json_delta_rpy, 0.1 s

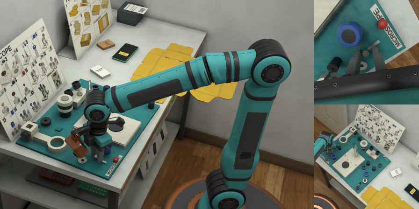R 544 118 33, 0 0 -100, -77 64 0, 28. Camera 249 1182 1158, 8 -78 -62, -98 -18 10

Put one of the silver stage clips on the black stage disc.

{}
